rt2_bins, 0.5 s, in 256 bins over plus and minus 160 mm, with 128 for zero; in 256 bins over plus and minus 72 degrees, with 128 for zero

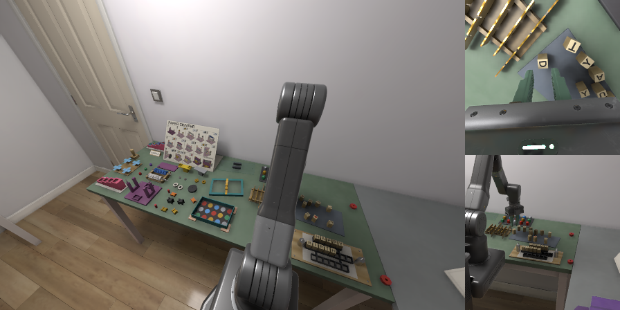R 508 -60 81, 0 0 -100, 76 -65 0, 27. Base. Camera -86 30 751, 75 27 -60, 34 -94 0

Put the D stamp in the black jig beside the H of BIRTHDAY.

0 131 131 116 128 128 127 193 128 128 128
